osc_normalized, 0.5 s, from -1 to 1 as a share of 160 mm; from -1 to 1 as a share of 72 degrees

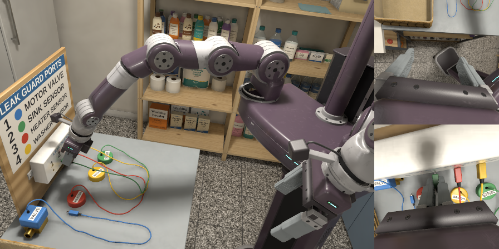R 640 -378 125, 33 -24 -91, -58 -81 0, 12. L 343 216 411, 27 -34 -90, -70 -72 6, 94. Base. Camera 696 426 832, -43 -69 -58, -88 47 10

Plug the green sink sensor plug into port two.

[0.038, -0.025, 0.003, 0.000, 0.000, 0.000, 1.00, -0.002, 0.004, 0.000, 0.000, 0.000, 0.000, -1.00, -0.002, 0.001, 0.000]
